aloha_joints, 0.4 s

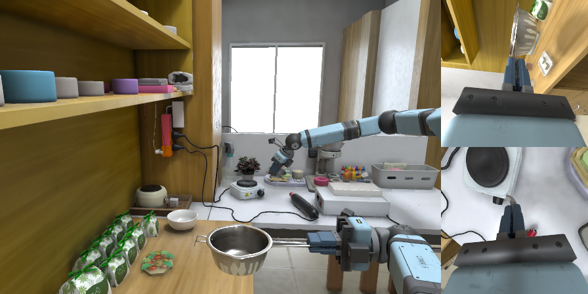R joints 51 80 -65 83 63 -50 -137, 595 -751 137, 47 -27 -84, -51 -86 0, 2. L joints 64 28 -100 124 -29 -105 4, 510 82 215, 100 9 -3, -3 0 -100, 4. Torso joints 268. Camera 596 695 535, 17 -96 -20, -98 -18 0
[1.111, 0.483, -1.738, 2.172, -0.505, -1.828, 0.077, 0.04, 0.895, 1.396, -1.131, 1.443, 1.102, -0.870, -2.397, 0.02, 0.268]

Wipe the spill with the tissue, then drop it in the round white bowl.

[1.112, 0.483, -1.740, 2.172, -0.511, -1.829, 0.077, 0.00, 0.969, 1.323, -1.174, 1.490, 1.006, -0.931, -2.290, 0.00, 0.268]
